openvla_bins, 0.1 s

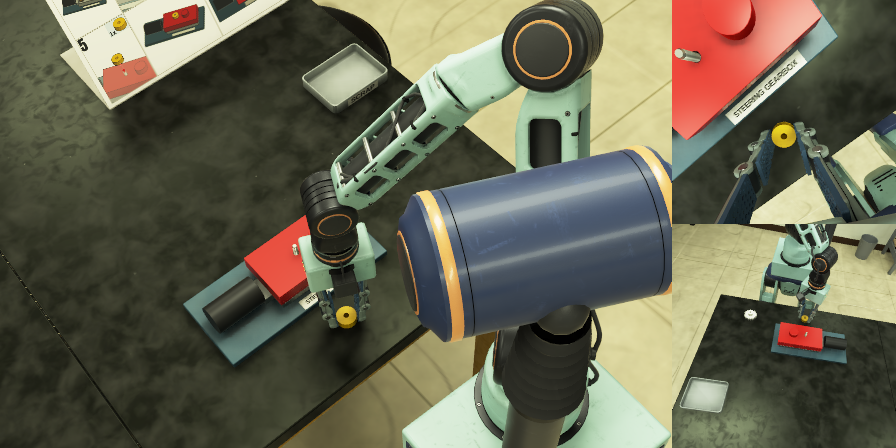R 15 132 1436, 8 56 82, 97 -24 6, 30. Base. Camera 1295, -9 -56 -83

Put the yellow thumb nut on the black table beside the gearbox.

128 129 129 128 129 129 84 128 128 128
